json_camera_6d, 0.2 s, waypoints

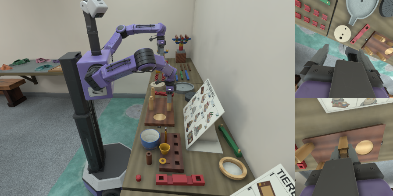R 157 15 1111, 5 88 48, -11 48 -87, 29. L 118 -392 1382, 4 88 48, 14 47 -87, 94. Base. Camera 1434, -4 -88 -47
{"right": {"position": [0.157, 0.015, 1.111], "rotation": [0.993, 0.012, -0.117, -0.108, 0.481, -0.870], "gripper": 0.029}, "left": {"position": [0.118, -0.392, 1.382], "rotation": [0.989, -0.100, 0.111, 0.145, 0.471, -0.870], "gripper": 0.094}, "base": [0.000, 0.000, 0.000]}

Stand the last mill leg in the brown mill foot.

{"right": {"position": [0.157, 0.016, 1.111], "rotation": [0.994, 0.013, -0.112, -0.104, 0.480, -0.871], "gripper": 0.045}, "left": {"position": [0.118, -0.392, 1.382], "rotation": [0.990, -0.101, 0.102, 0.138, 0.470, -0.872], "gripper": 0.094}, "base": [0.000, 0.000, 0.001]}
